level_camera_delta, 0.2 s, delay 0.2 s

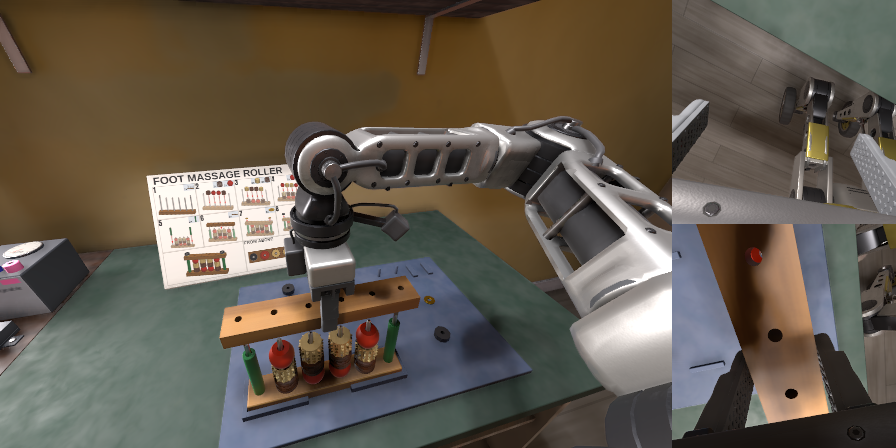R -16 275 238, 0 100 0, 24 0 -97, 46. L -366 200 -6, 0 100 0, 88 0 48, 110. Base. Camera 1216, 0 51 86, 100 0 0

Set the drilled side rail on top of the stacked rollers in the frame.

R499512500500500500490 L500500500 B500500500
